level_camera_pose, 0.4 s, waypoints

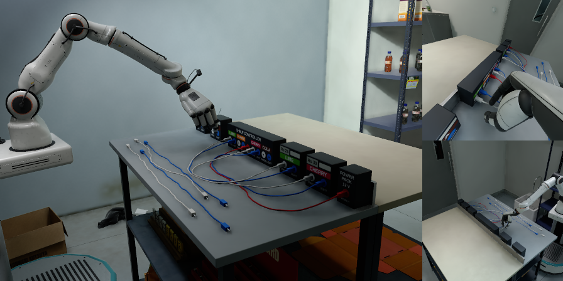R -11 399 1565, 29 92 25, 52 7 -85, 7, tips 22 46 176, 22 87 178, 8 62 106, -14 57 94, -30 56 84. Base. Camera 492, -1 28 96, 100 4 0
R497600641529592525552507415007t500500500i500500500m500500500r500500500l500500500 B500500500

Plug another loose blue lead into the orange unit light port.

R481597643516591538573515434007t500499500l500499500
